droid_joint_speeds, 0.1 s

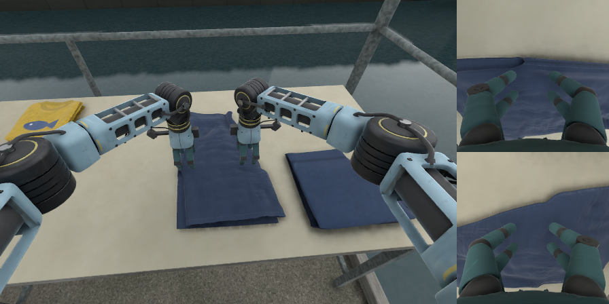R joints 78 17 -89 59 -99 82 42, 580 -111 60, 0 0 -100, -100 1 0, 50, tips 18 -33 131, 19 33 131, -19 32 131, -19 -32 131. L joints 79 12 -89 55 -99 82 43, 581 80 60, 0 0 -100, 100 -1 0, 50, tips 18 33 131, 19 -33 131, -19 -33 132, -19 32 131. Torso joints 691. Base. Head -6 49. Camera 133 -8 589, 65 -7 -75, -10 -100 0

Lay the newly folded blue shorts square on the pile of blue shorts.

[-0.09, -0.09, -0.03, -0.14, -0.03, -0.10, -0.04, 0.55, 0.000, 0.000, 0.000, 0.000, 0.000, 0.000, 0.000, 0.000, 0.000, 0.000, 0.000, 0.000, -0.10, -0.10, -0.04, -0.17, -0.04, -0.12, -0.05, 0.55, 0.000, 0.000, 0.000, 0.000, 0.000, 0.000, 0.000, 0.000, 0.000, 0.000, 0.000, 0.000, 0.000, 0.000, 0.000, 0.00, 0.00, 0.00]
